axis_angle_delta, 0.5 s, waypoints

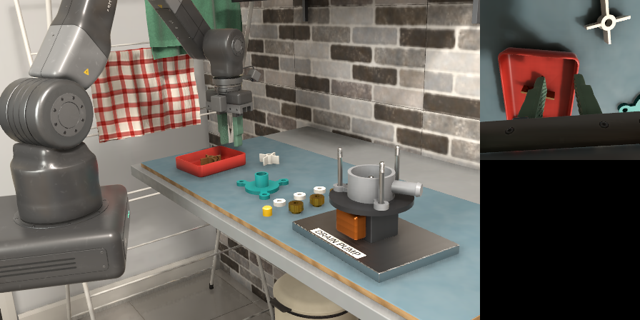R 415 292 76, 0 0 -100, 63 -78 0, 34. Camera 257 -953 408, 13 95 -29, 99 -16 -6

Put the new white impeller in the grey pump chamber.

position: 8.4 -1.2 -0.6; rotation: 0.01 -0.01 -1.00 30.5
